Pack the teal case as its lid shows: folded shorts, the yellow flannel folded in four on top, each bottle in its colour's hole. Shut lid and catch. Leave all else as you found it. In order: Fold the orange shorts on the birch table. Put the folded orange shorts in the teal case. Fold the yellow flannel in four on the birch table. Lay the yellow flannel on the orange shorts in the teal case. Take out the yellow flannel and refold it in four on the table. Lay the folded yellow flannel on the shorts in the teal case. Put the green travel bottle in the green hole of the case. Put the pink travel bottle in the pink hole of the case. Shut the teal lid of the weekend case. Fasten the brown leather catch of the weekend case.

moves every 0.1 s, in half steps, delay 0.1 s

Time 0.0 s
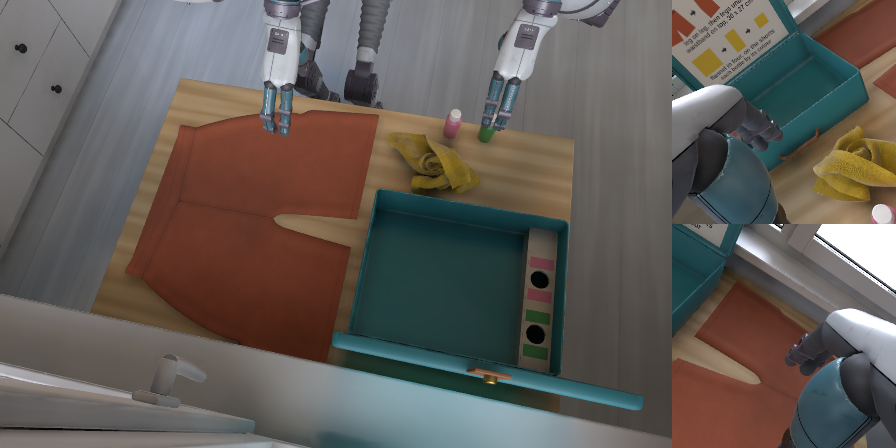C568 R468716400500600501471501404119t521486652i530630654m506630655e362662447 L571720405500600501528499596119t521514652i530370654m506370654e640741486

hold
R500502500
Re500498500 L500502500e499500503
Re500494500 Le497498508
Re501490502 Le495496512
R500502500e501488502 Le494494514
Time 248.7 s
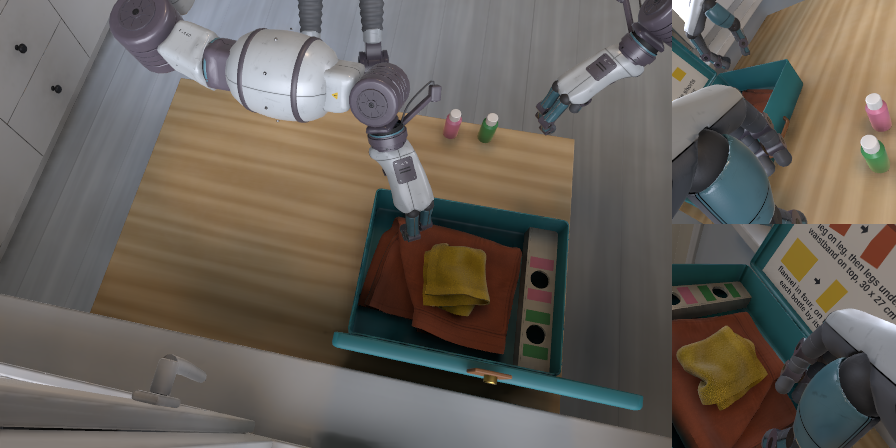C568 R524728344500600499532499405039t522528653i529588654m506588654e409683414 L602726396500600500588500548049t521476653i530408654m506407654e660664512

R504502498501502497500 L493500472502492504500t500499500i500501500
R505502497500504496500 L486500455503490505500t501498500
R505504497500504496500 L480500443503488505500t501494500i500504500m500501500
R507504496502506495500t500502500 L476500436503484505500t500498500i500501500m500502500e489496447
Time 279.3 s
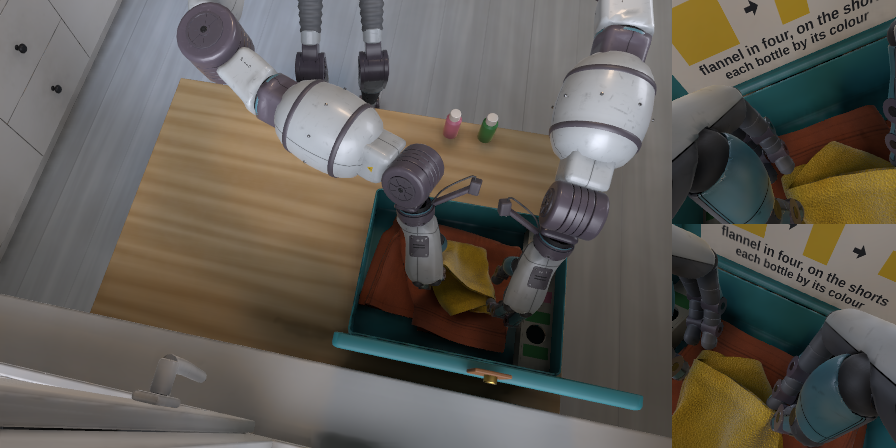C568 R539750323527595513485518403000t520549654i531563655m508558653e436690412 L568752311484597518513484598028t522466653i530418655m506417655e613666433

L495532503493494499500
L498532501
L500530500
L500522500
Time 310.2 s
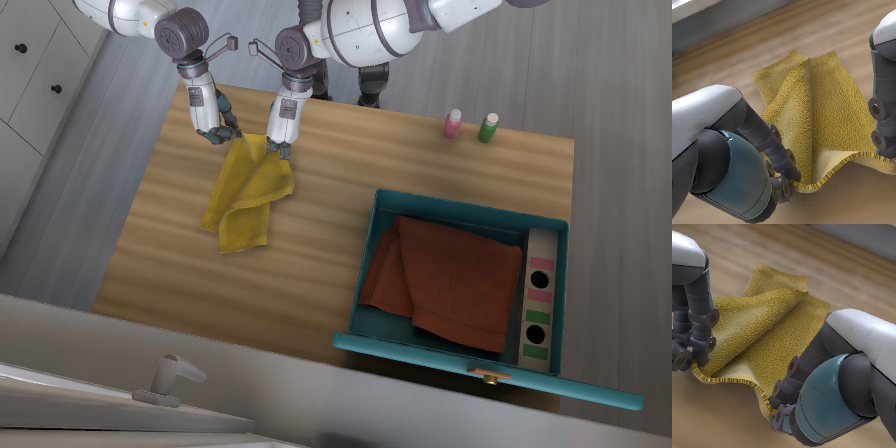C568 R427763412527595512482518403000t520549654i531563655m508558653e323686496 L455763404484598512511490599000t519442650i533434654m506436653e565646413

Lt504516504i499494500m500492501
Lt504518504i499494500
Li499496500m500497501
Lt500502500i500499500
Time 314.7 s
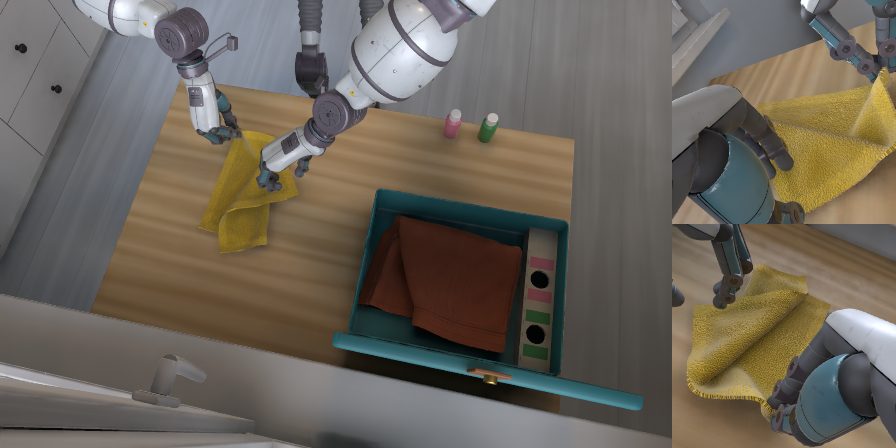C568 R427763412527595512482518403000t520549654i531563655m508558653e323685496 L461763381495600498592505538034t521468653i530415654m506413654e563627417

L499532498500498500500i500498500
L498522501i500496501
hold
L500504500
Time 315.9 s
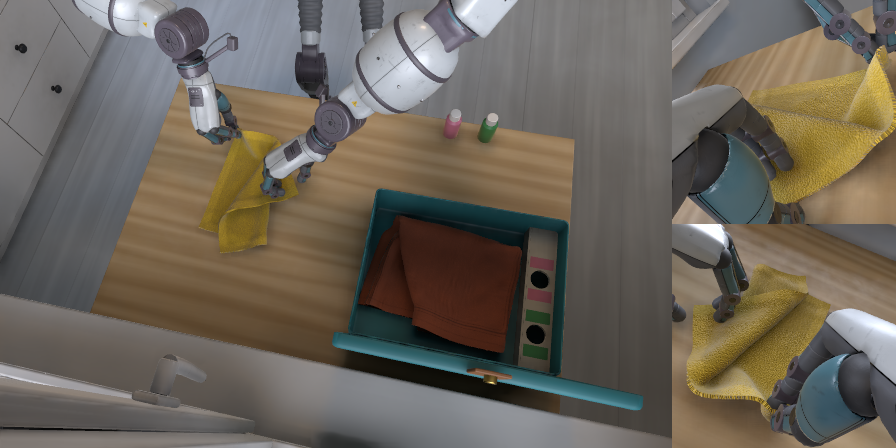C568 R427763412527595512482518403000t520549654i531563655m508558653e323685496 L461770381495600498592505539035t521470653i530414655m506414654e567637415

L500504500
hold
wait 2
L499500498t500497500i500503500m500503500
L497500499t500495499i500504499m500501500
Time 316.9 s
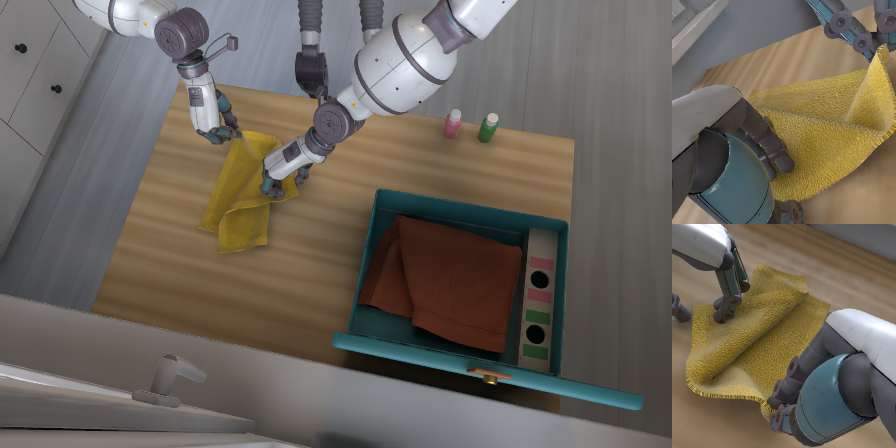C568 R427763412527595512482518403000t520549654i531563655m508558653e323685496 L460770381495600498592505539031t521467653i530417654m506415654e566638415

L496500497t500497500i500505500m500505500
L496500500t500495500i500505500m500505500
L496502500i500505500m500505500
L496502497t500496500i500504500m500505500
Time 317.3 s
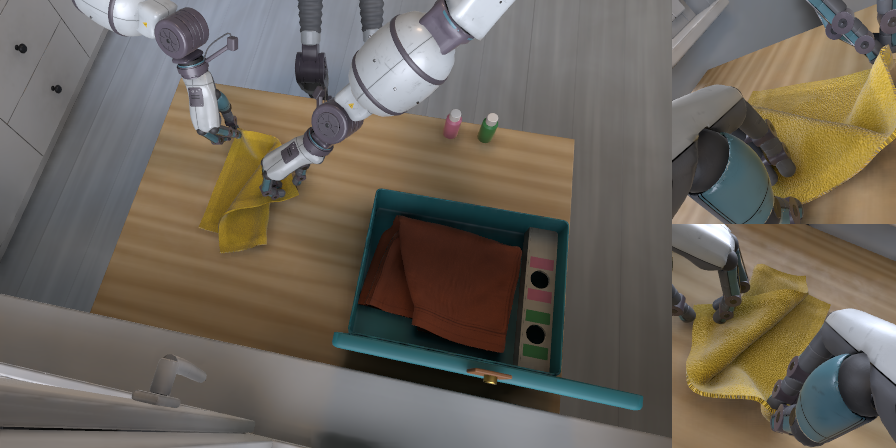C568 R427763412527595512482518403000t520549654i531563655m508558653e323685496 L459770381495600498592505539021t522464653i530423655m506421654e565638415

L496504497t500496500i500505500m500505500
L496504497t500496500m500505500
L496506500t500496500i500506500m500505500
L496504500t500495500i500506500m500505500
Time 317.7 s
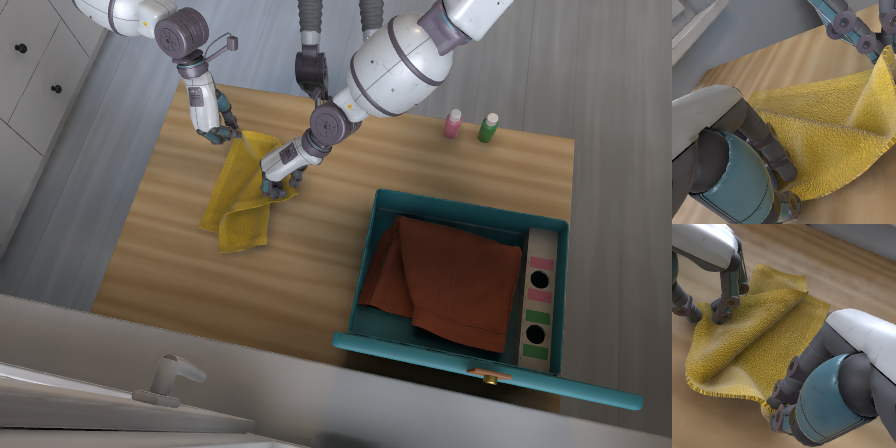C568 R427763412527595512482518403000t520549654i531563655m508558653e323685496 L459771380495600498592505539011t522459653i530428655m506427655e564638415

L497504499t500495500i500507500m500505500
Lt500495500i500507499m500505500
Lt500495500i500508499m500505500
L500504500t499494500i500504499m500505500
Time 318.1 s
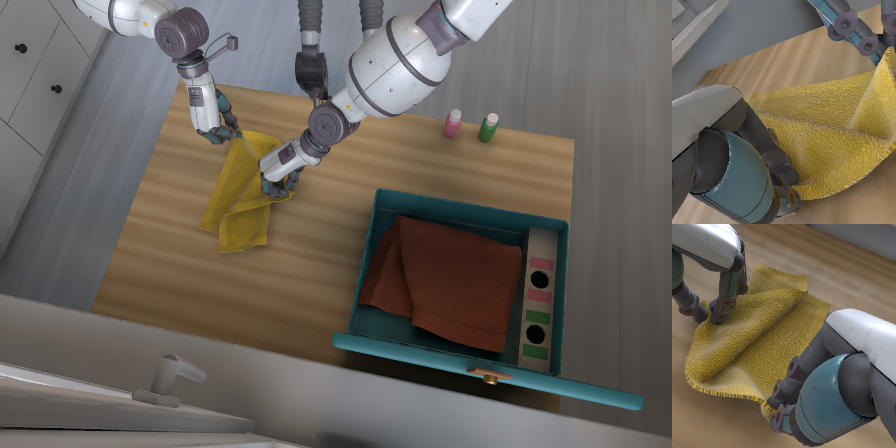C568 R427763412527595512482518403000t520549654i531563655m508558653e323685496 L458770380495600498592505539001t522455654i530433656m506433655e564638414

Lt499498499i500503499m500506500
Lt501483494i499513495m500506497
Lt503470488i498522491m501510494
Lt505460483i498528488m501512493
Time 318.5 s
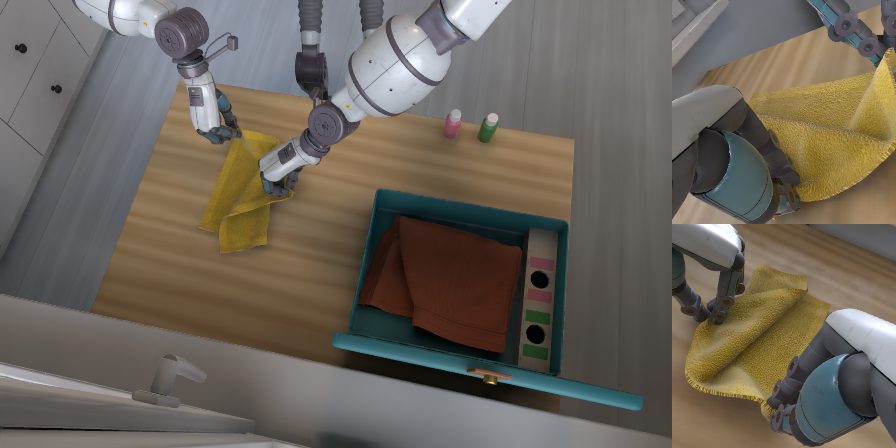C568 R427763412527595512482518403000t520549654i531563655m508558653e323686496 L458770380495600498592505539000t521454654i530435655m506437655e563638414

Li496526488
Li493521490
Li496524489
Lt506463483
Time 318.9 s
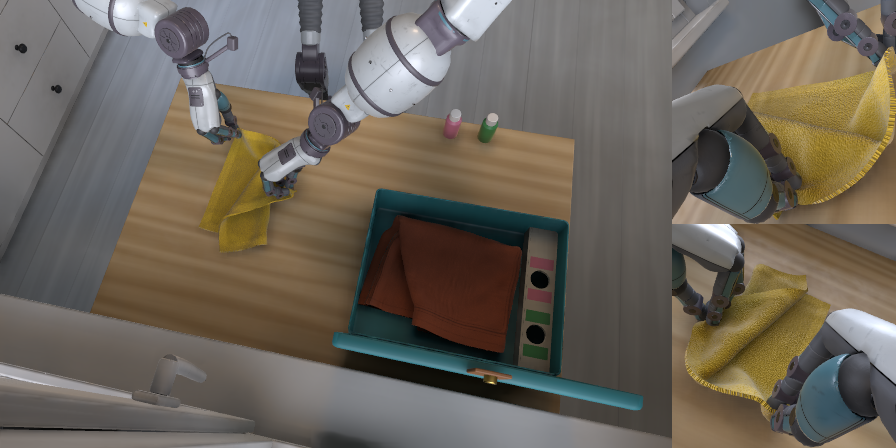C568 R427763412527595512482518403000t520549654i531563655m508558653e323686496 L458770380495600498592505539000t520451654i531438655m505438654e563638414

hold
hold
L500494500
L502488499
L502478499
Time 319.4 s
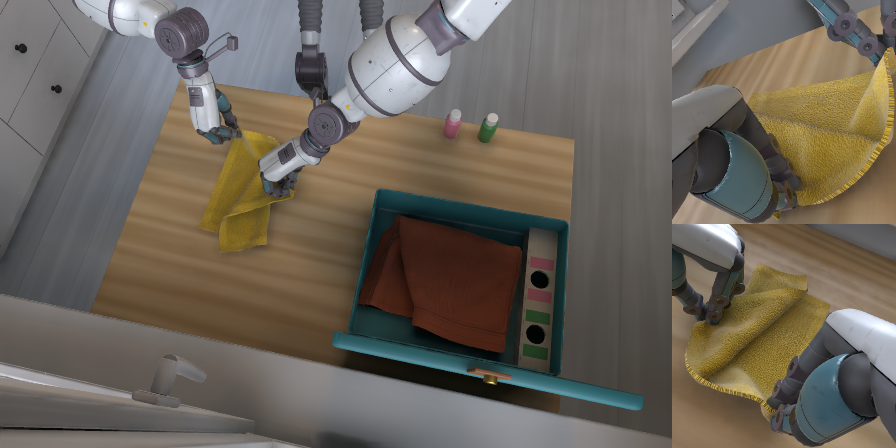C568 R427763412527595512482518403000t520549654i531563655m508558653e323686496 L458770380495600498592505539000t519452654i530439654m505438654e563638415

L500470500
L498462501
L498462501
L500470500
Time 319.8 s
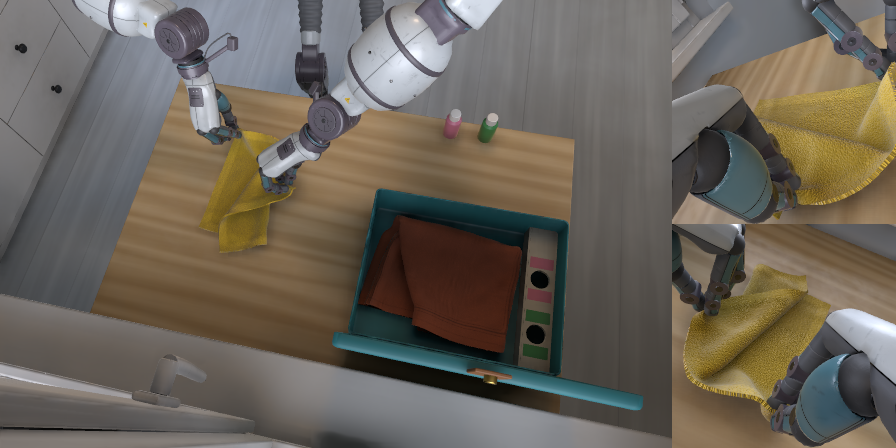C568 R427763412527595512482518403000t520549654i531563655m508558653e323685496 L458764380495600498592505539000t519452654i530439654m505438654e562632416

L499478498
L500490500
L500496500
hold
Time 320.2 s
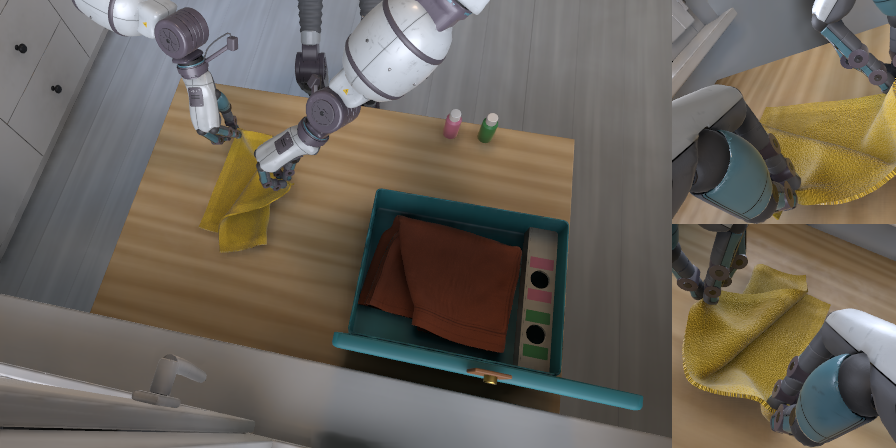C568 R427763412527595512482518403000t520549654i531563655m508558653e323685496 L458760380495600498592505539000t519452654i530439654m505438654e561626417

hold
hold
R500486500499506503500 L505490497500498500500
R500472500498510505500 L511478495500496500500
R501452497496518506500 L515464490500492500500
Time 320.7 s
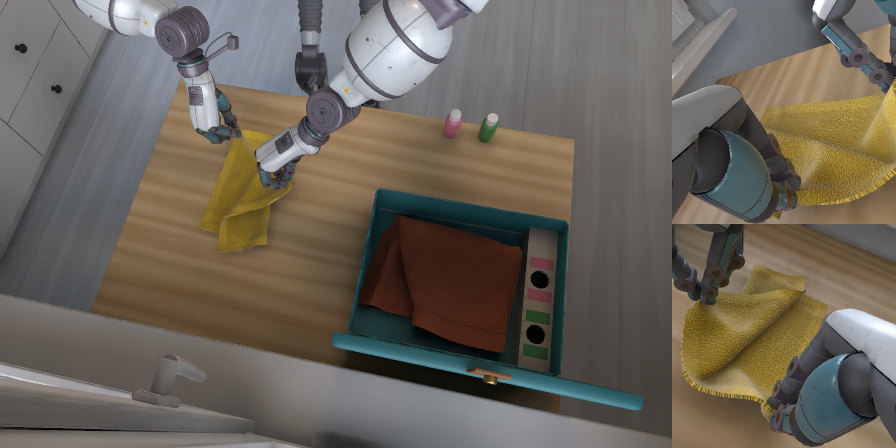C568 R427762412527596511480517404000t520549654i531563655m508558653e323686496 L458759380495600498591505540000t519452654i530439654m505438654e561626418

R500442496497522508500 L516454487502490499500
R499434494497526511500 L516448483502490499500
R497434495497526511500 L512446480501490497500
R496436493497528511500 L509448478501490497500
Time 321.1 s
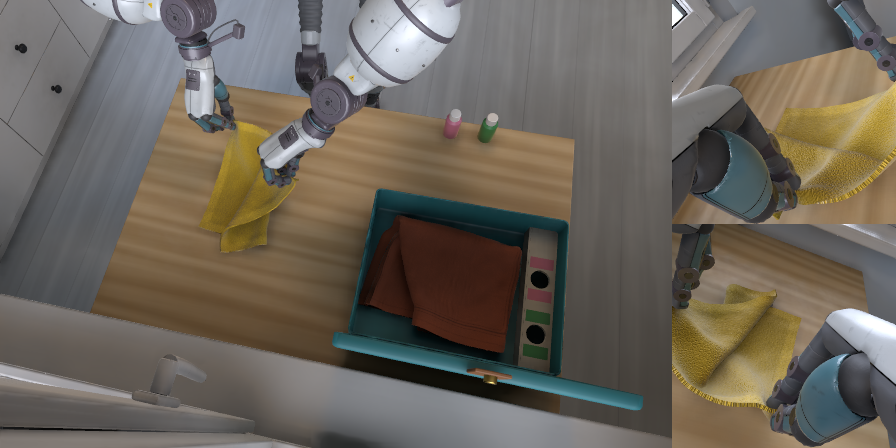C568 R427751411523597506466514407000t520549654i531563655m508557653e324685493 L461750377495600498589505545000t519452654i530439654m505437654e561616421

R497438490498526510500e516498453 L502448479499490498500
R498454492500518509500 L501462484499492498500
R499472494501510506500 L499476489
R500484496500506504500 L498486492
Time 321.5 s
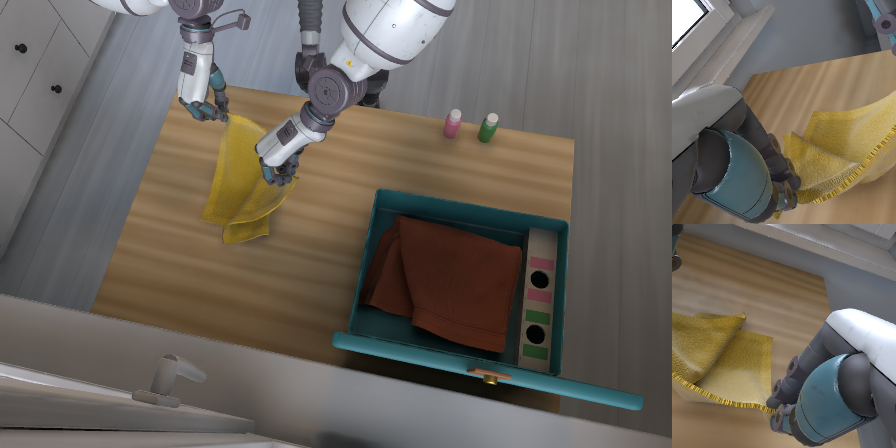C568 R426739409517599500450509414000t520549654i531563655m508557653e327685485 L463740373497600498586504551000t519452654i530439654m505437654e556605426

R498484496499506503500 L496486493500498500500
R498484496499506503500 L495486494e500494504
R498484496499506503500 L496486493500498500500e520506499
R500484496502506504500 L497484490500498500500e541522492
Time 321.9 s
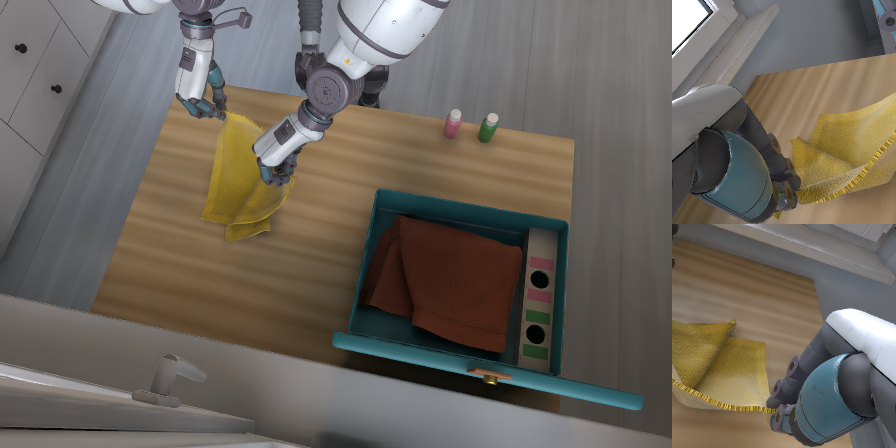C568 R425736408516599499446508416000t520549654i531563655m508557653e328685482 L462738372497600498585504552000t519452654i530439654m505437654e553602427

R499480494502506504500 L496480488e563538488
R498462487500510504500 L494464480502498499500e584556484
R494450483499514507500 L488454472e581566483
R493444481500516509500 L484446465502498499500e566568484
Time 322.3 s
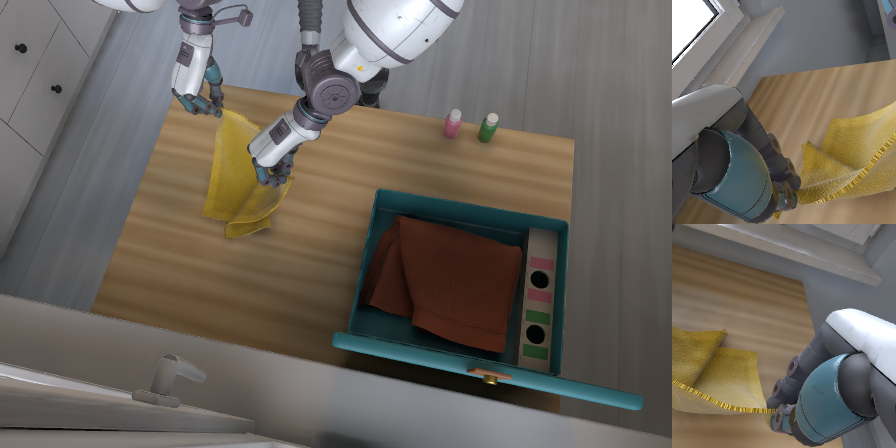C568 R425730406513599499441507420000t520549654i531563655m508557653e329685479 L461732369498600499585502553000t519452654i530439654m505437654e564608425

R491448478500516509500 L481450463e545566483
R488450477502516508500 L479452459500498500500e524550485
R487452475502516508500 L478452457500498500500e501528488
R487456475500516509500e517472462 L475454456501498497500
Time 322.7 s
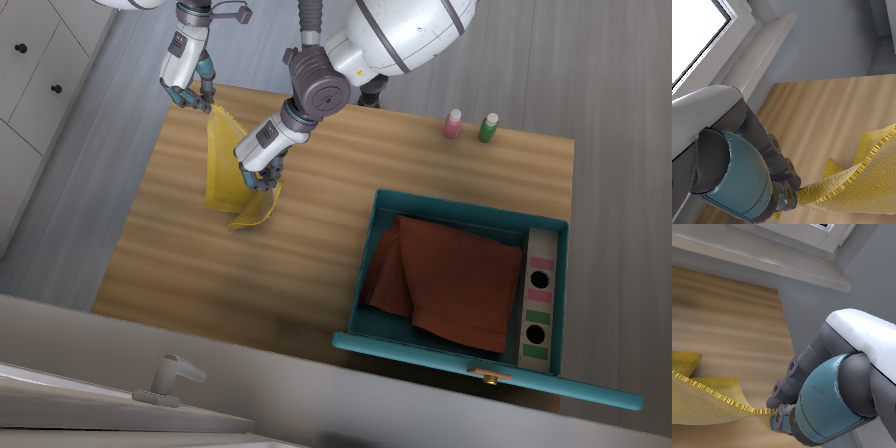C568 R422719402507600498432503427000t520549654i531563655m508557653e333683471 L457722361499600500584501554000t519452654i530439654m505437654e574621422

R486458473499516507500e514460466 L475460456
R482458469501514506500e510452472 L472462454500498500500
R480462465502512504500e506452481 L473464451
R478464462502510504500e503452487 L470466450
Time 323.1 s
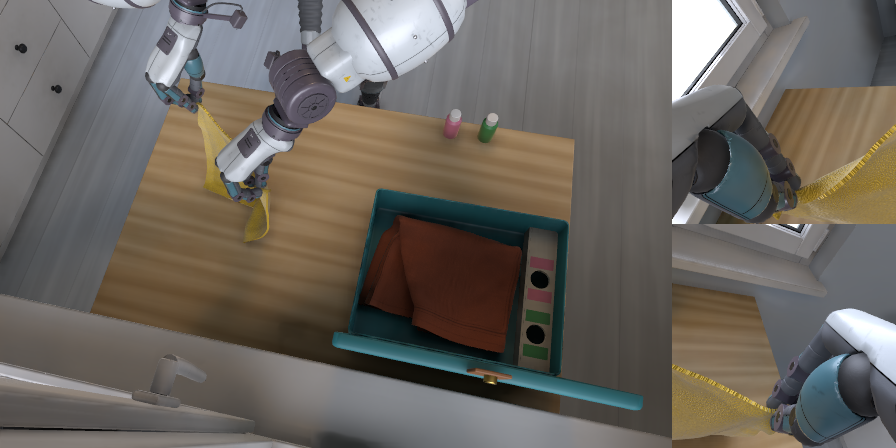C568 R419711396502600498425500434000t520549654i531563655m508557653e336676464 L452713352500600501584500555000t519452654i530439654m505437654e570624420

R475466459501508502500e501452493 L468470451
R470470459501508502500e497452499 L466474452
R467472458501508502500e496452502 L464474451
R467470454500508500500e502448499 L463474449
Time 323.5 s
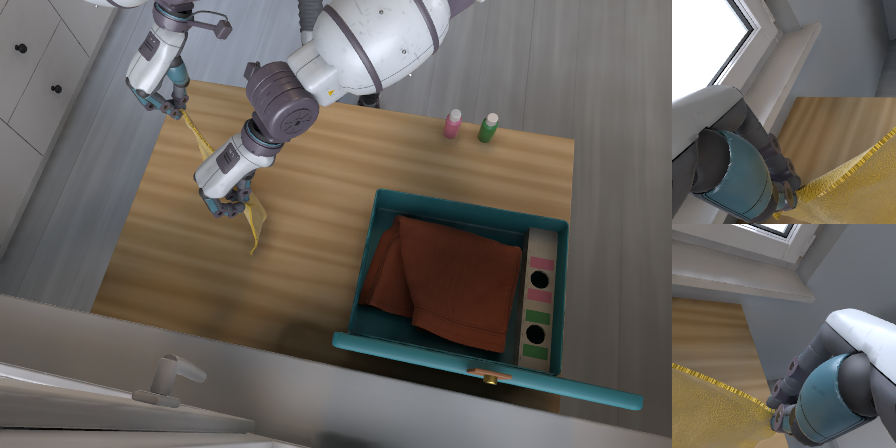C568 R414704387501600499421500439000t520550654i531563655m508557653e337666462 L445707342499600501584500555000t519452654i530439654m505437654e562628417

R467478454500506500500e500468500 L464484451
R465478453501506502500e503482496 L462482448
R466482455501506502500e505494493 L464484451497498499500
R472488463500506500500e505496493 L469490462
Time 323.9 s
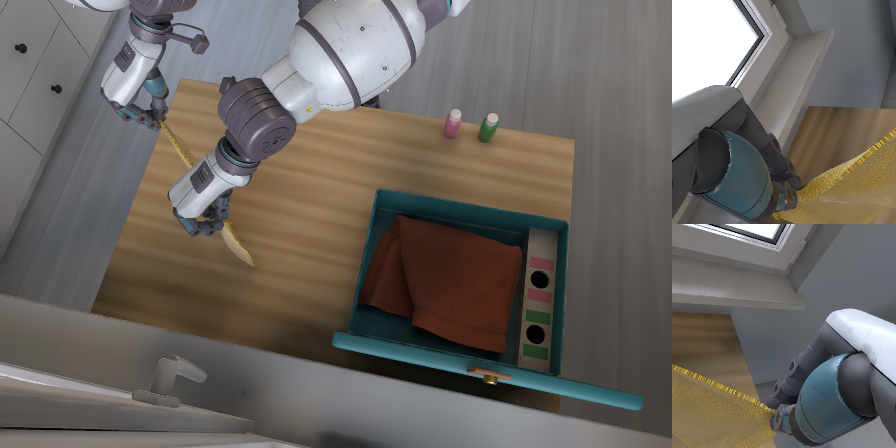C568 R407699378500600500418500443000t520550654i531563655m508557653e337659462 L438703332499600501584500555000t519452654i530439654m505437654e551632414

R480494474500504500500e503498496 L477494473
R490496489e500498500
hold
L501500502
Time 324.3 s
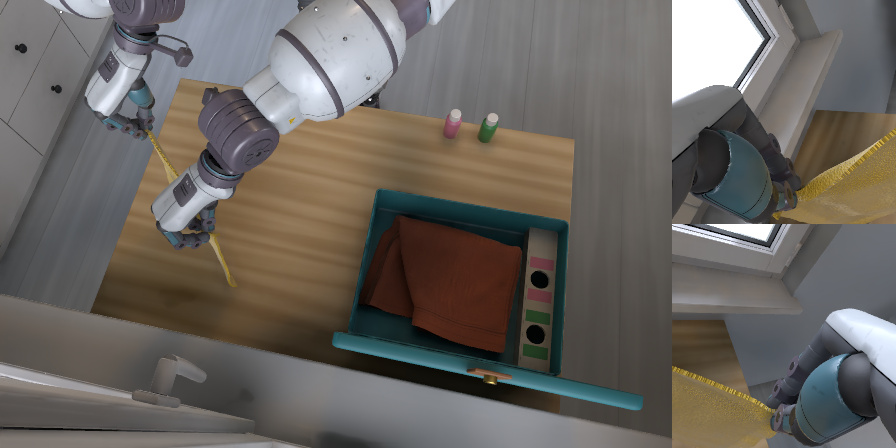C568 R403698373500600501417500445000t520550654i531563655m508557653e338658461 L434702327500600500583500555000t519452654i530439654m505437654e542635413

R501500502498500501500
R500500500
hold
hold
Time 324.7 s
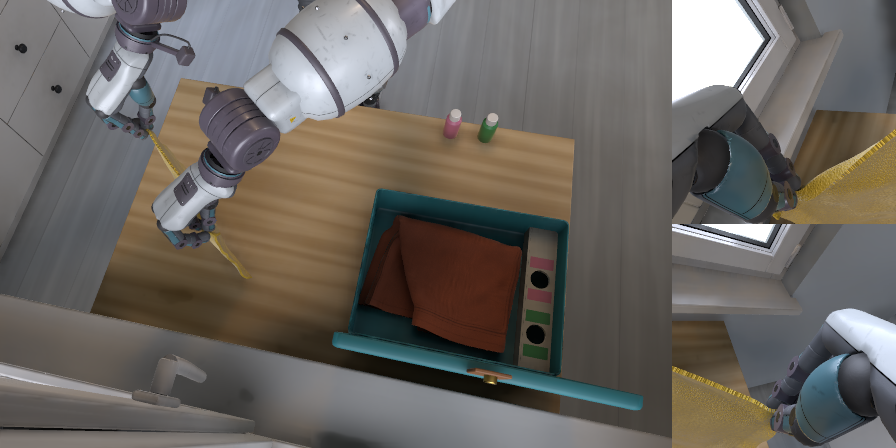C568 R403698373499600500417499445000t520550654i531563655m508557653e338658461 L434702327500600500583500555000t519452654i530439654m505437654e543635413

L502500499
hold
hold
hold
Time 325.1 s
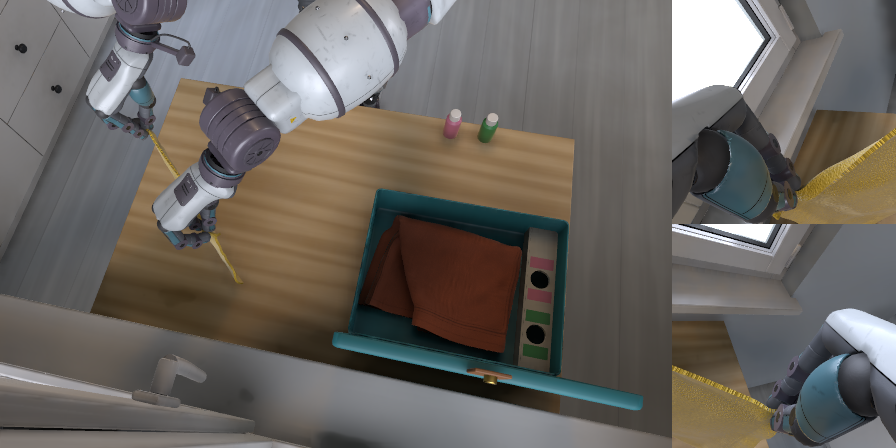C568 R403698373499600500417499445000t520550654i531563655m508557653e338658461 L434702327500600500583500555000t519452654i530439654m505437654e543635413

hold
hold
hold
hold
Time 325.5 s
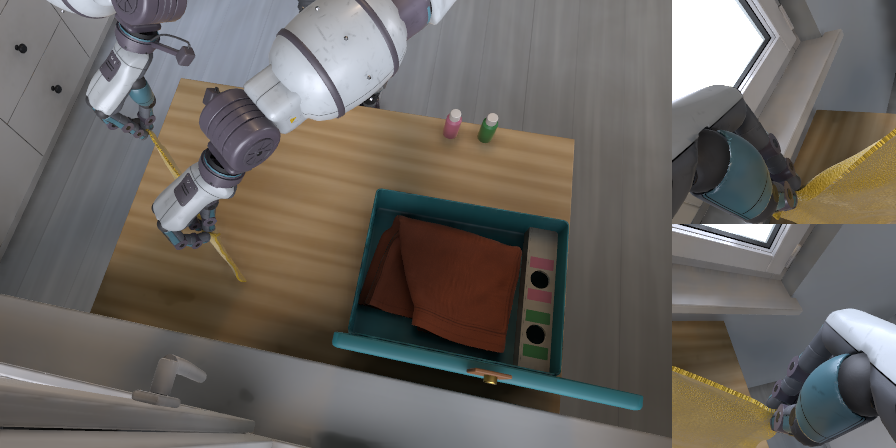C568 R403698373499600500417499445000t520550654i531563655m508557653e338658461 L434702327500600500583500555000t519452654i530439654m505437654e543635413

hold
hold
hold
hold
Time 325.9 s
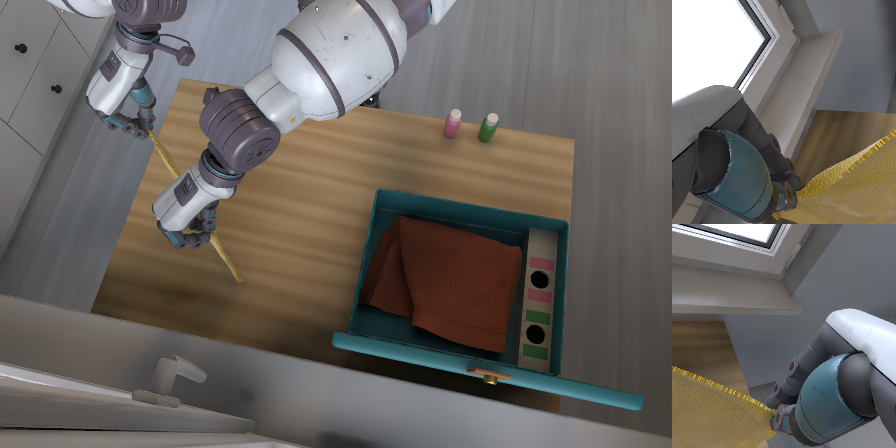C568 R403698373499600500417499445000t520550654i531563655m508557653e338658461 L434702327500600500583500555000t519452654i530439654m505437654e543635413

hold
hold
hold
hold
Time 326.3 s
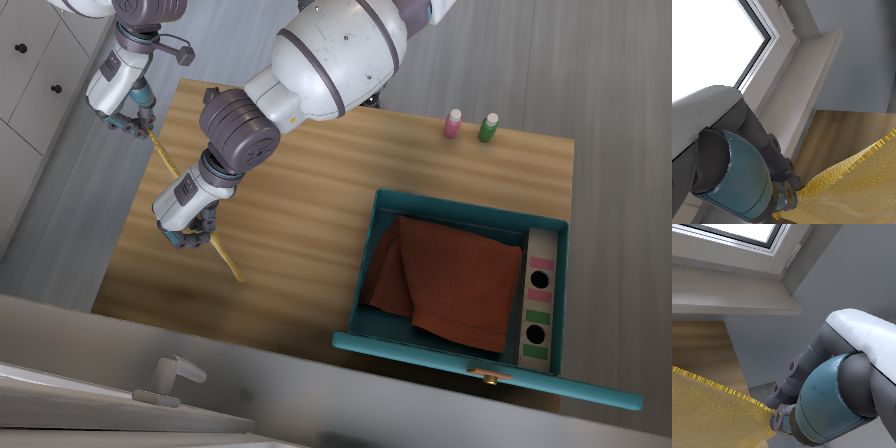C568 R403698373499600500417499445000t520550654i531563655m508557653e338658461 L434702327500600500583500555000t519452654i530439654m505437654e543635413

hold
hold
hold
hold
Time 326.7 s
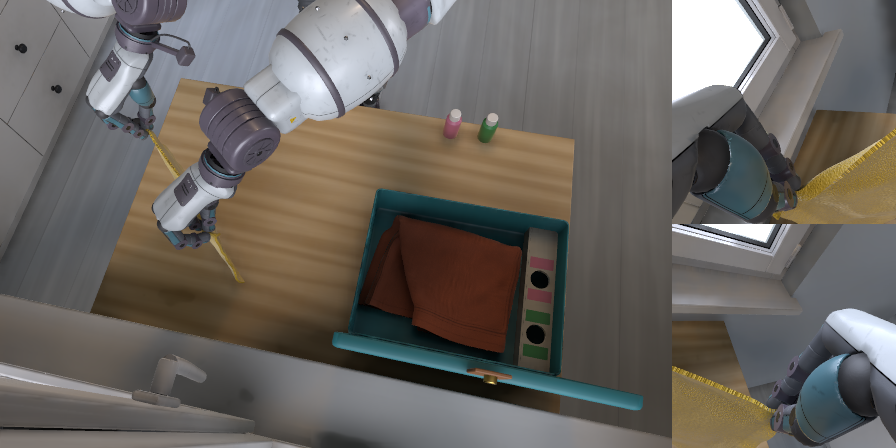C568 R403698373499600500417499445000t520550654i531563655m508557653e338658461 L434702327500600500583500555000t519452654i530439654m505437654e543635413

hold
hold
hold
hold
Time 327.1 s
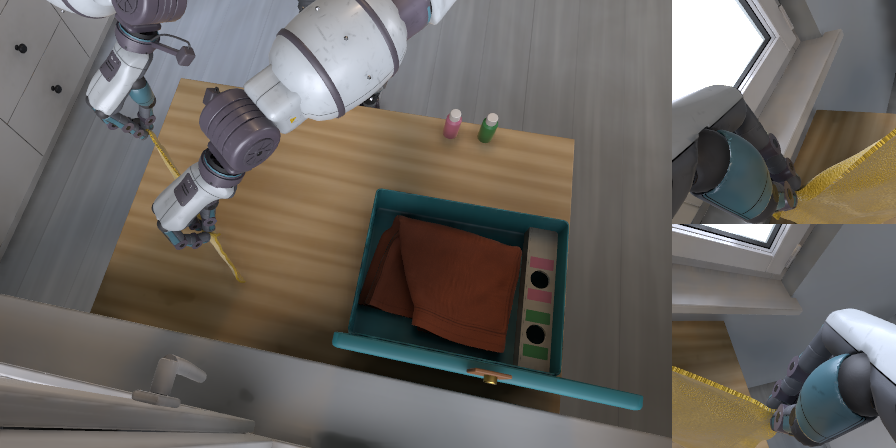C568 R403698373499600500417499445000t520550654i531563655m508557653e338658461 L434702327500600500583500555000t519452654i530439654m505437654e543635413

R496508497 L496508497
R493520495 L493520495
R489536492 L490536494502502499500
R492544493499502498500 L491544496
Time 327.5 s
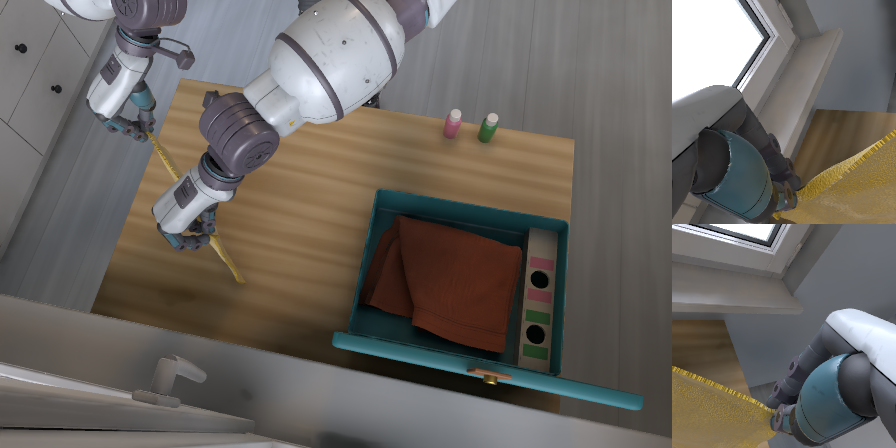C568 R403700373499600500417499445000t520550654i531563655m508557653e337659461 L433704327500600500583500555000t519452654i530439654m505437654e542636413

R500546500 L501548502
R514542509 L514542509e517508498
R527534518500500500500e505506493 L529536517
R536528522 L536526522
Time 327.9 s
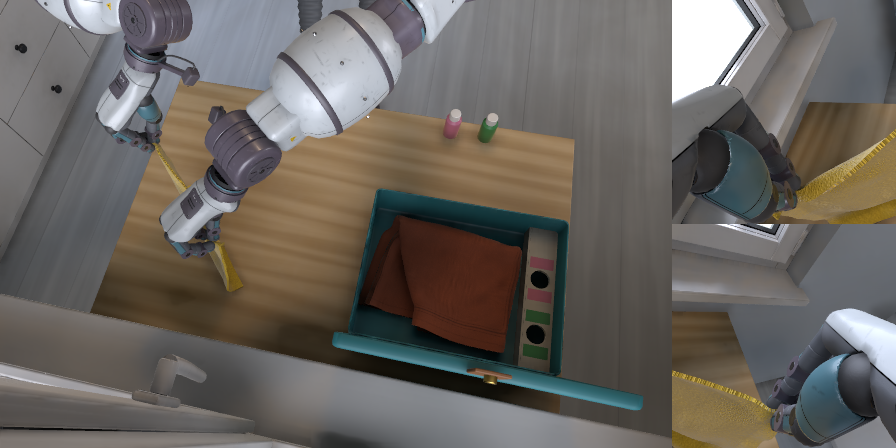C568 R403710373500600500416500446000t520550654i531563655m508557653e337663461 L434714327500600501584500555000t519452654i530439654m505437654e542641412

R540522525 L540522525
R541522526 L541520526
R541516526 L541518526
R541516526 L541514526
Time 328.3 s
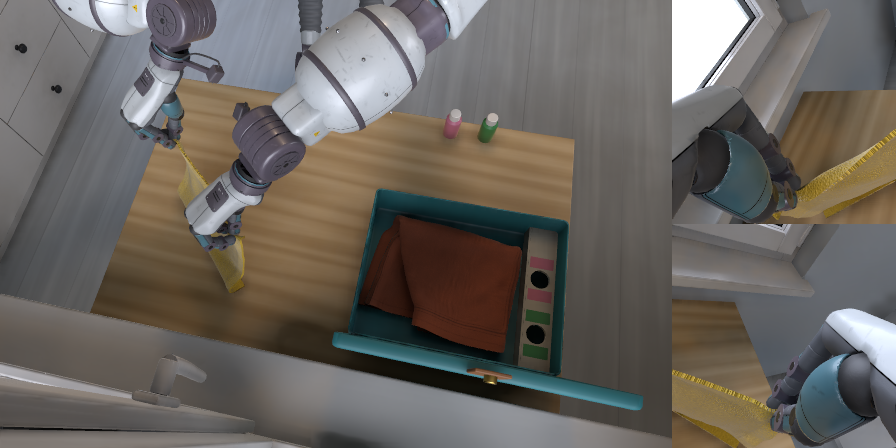C568 R411715378500600500416500445000t520550654i531563655m508557653e339664459 L442718332500600500584500555000t519452654i530439654m505437654e551639413

R541516526e513490482 L541514526e543484509
R541518526e513476482 L541516526
R541516526e515468481 L539518527
R541520526e518472477 L541518526
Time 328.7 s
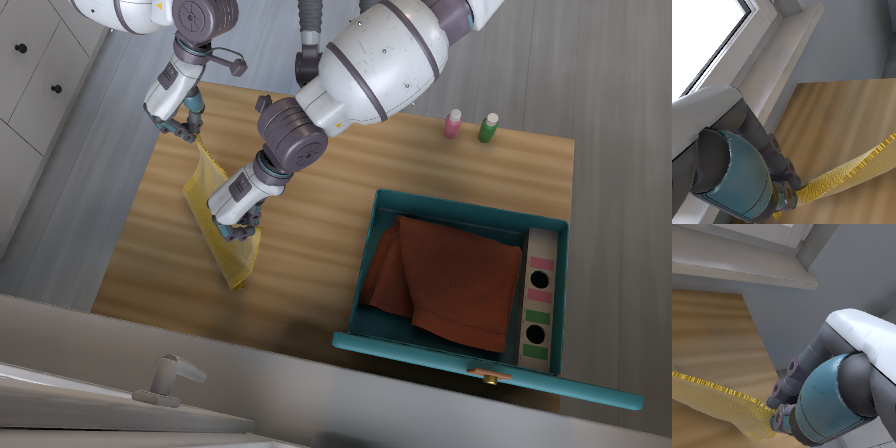C568 R419718384500600499416500445000t520550654i531563655m508557653e341663455 L450721338500600500584500555000t519452654i530439654m505437654e561636414

R540520525e519472477 L541518526
R541522526e521472476 L541522526
R539518523e524466476 L539516523
R539524527e525470474 L537524528
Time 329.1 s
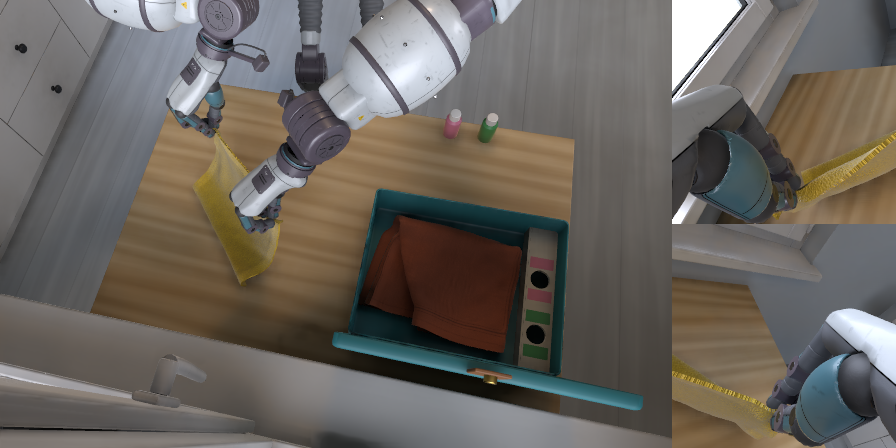C568 R427722389500600499416500446000t520550654i531563655m508557653e345657451 L458725343500600500584500555000t519452654i530439654m505437654e569634417

R537524524e527468475 L537522524
R538528526e527476473 L536530526
R537520519e531476473 L531512518
R536534526e532490470 L533536526
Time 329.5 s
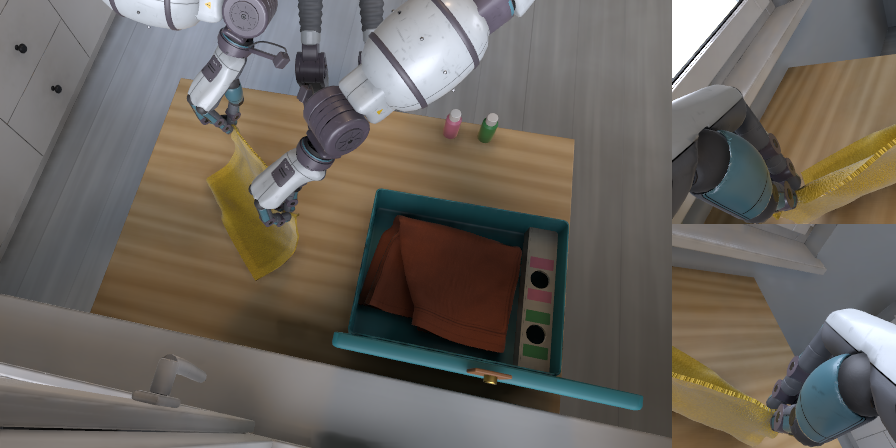C568 R435727394500600499416500445000t520550654i531563655m508557653e351651445 L465729347500600499584501555000t519452654i530439654m505437654e576633419

R535526520e532478470 L532526519
R536530522e532486470 L532528519
R534530523 L532532522
R534532523 L531530520
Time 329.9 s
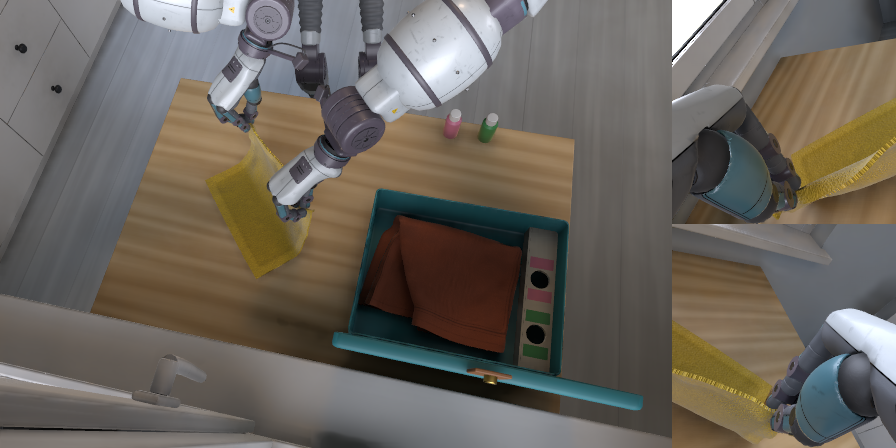C568 R441732398500600499416500445000t520550654i531563655m508557653e358648439 L471735352500600500584500555000t519452654i530439654m505437654e582634421

R533532521 L528528519
R533534521 L528532519
R532534522 L531534520e529516508
R532534519 L530532518e536528509
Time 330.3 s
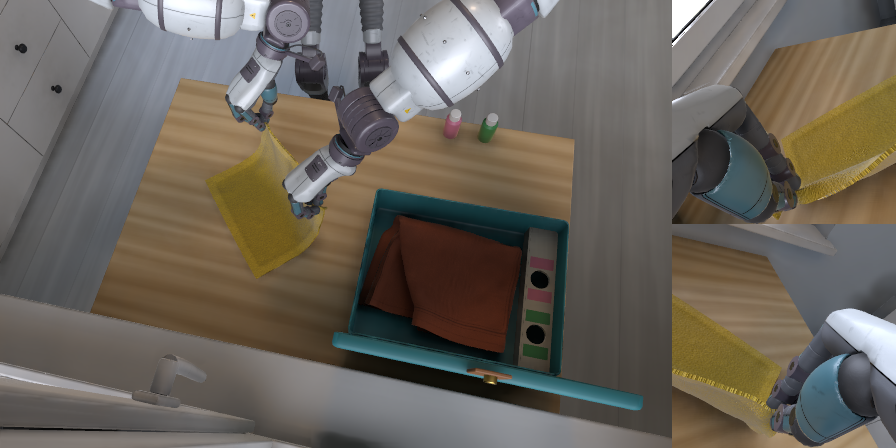C568 R449740404500600500416500445000t520550654i531563655m508557653e364652434 L478742356500600500584500555000t519452654i530439654m505437654e587635422

R532536519 L530532518e533530508
R530536518 L527534518e526522507
R522530516 L522530516e521522505
R516520510 L514518511e522518507
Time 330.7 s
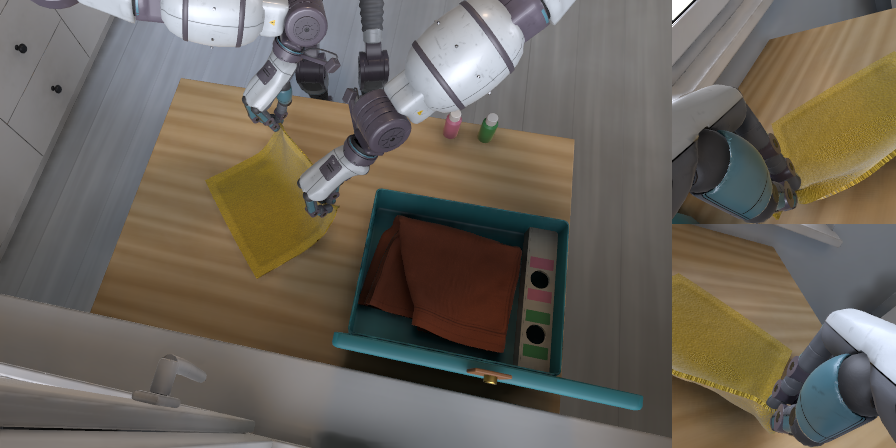C568 R455747407500600500416500445000t520550654i531563655m508557653e370657429 L484748360500600500584500555000t519452654i530439654m505437654e593640424

R508514507502500499500 L508514507e513518503
Le505506502
hold
hold
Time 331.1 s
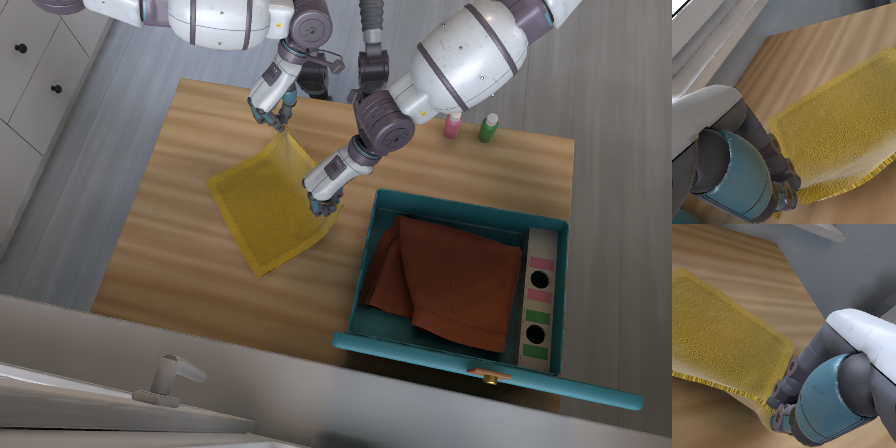C568 R457749409500600500416500445000t520550654i531563655m508557653e373659427 L485750361500600500584500555000t519452654i530439654m505437654e596643425

R500498500
hold
hold
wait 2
R494496496 L493498495499502498500
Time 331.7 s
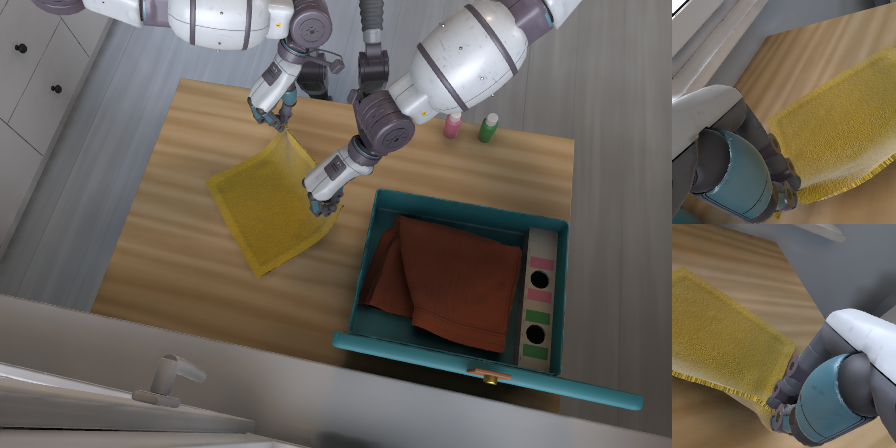C568 R457749409500600500416500445000t520550654i531563655m508557653e373659427 L485750361500600500584500555000t519452654i530439654m505437654e596643425

R485494492500502500500 L486494489501504497500
R474490484501506497500 L475492481503506496500
R467488479503508496500 L466492477503506496500
R463488476502506495500e463488528 L461496473502506495500
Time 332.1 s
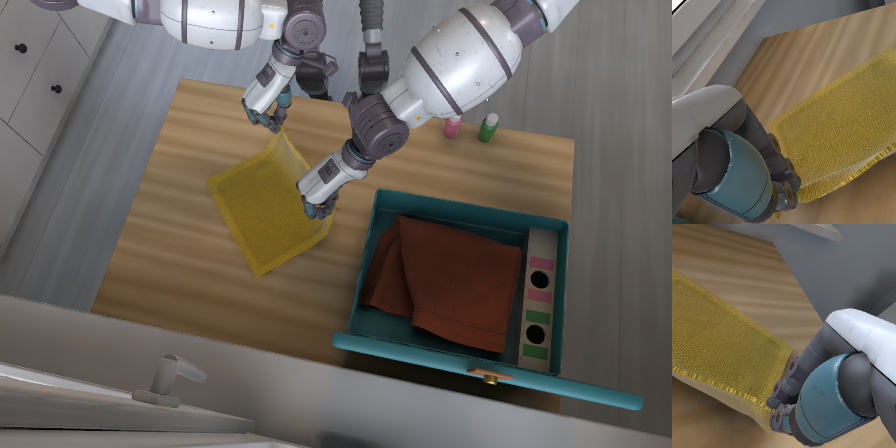C568 R454748406501600501415501448000t520550654i531563655m508557653e370658429 L482749358502600501585498552000t519452654i530439654m505437654e593644423

R461492477504504494500e460490532 L463498472502504495500
R460494478504502494500e455488534 L464498474504502494500
R459496476504500494500 L465500475504500494500
R459498476504500494500 L463502476504500494500e447508480
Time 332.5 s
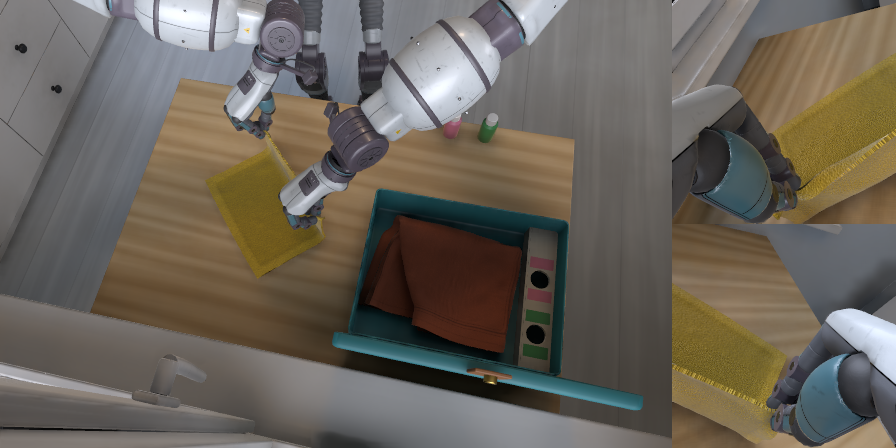C568 R446746402505600503414506450000t520550654i531563655m508557653e362656435 L474749353506600504586493550000t519452654i530439654m505437654e584647419

R460496475503500492500 L464498474501500493500e446500483
R460504478503500492500 L465502475503500492500e447504484
R460512480504500494500 L468510478504500494500e449514484
R462516479504500494500 L468512478504500494500e450514485
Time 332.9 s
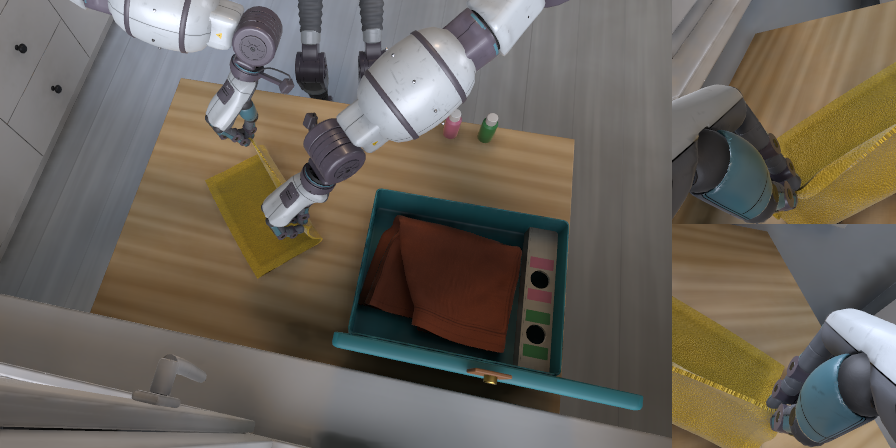C568 R438746397510599506414512450000t520550653i531563655m508557653e353655442 L468749348511599506586488550000t519452654i530439654m505437654e574648415

R464518478504500494500 L471516479502500495500e450516485
R465522480504500494500 L471518479501500493500
R466524482504500494500 L472518481503500492500
R467528483504500494500 L473522482504500494500
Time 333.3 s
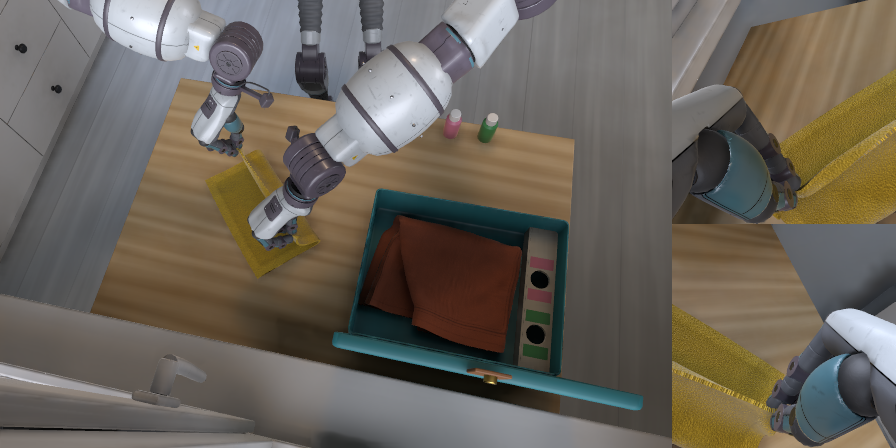C568 R431750393515599509415517450000t520550653i531563655m508557653e348657448 L462752344515598508585483549000t519452654i530439654m505437654e564652412

R469528482503500492500 L475526481504500494500
R471530483503500492500 L477526482503500492500
R474534484504502494500 L479528486503500492500
R476536488502502495500 L482530487502500495500
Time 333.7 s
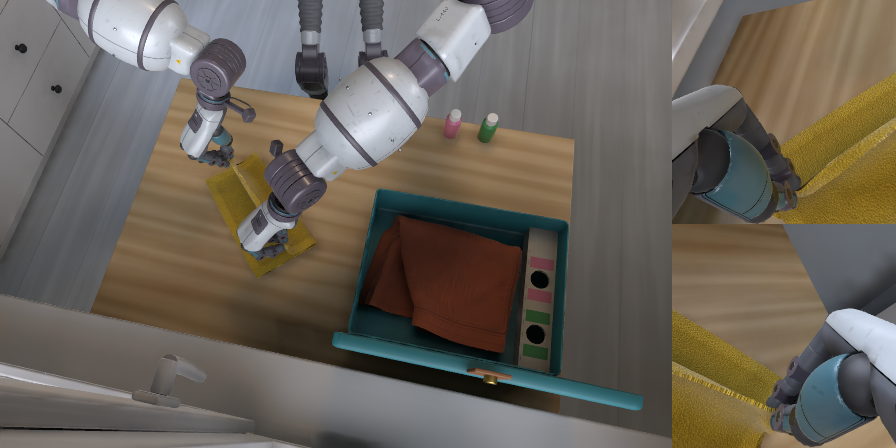C568 R425757390520597512416523451000t520550653i531563655m508558653e344660452 L457758341520597511584477549000t519452654i530439654m505437654e554657411

R480536488500500496500 L483532489501500497500e461524495
R485532492 L487528493501500497500
R490524494 L493520495
R495512498500500500500 L496510497
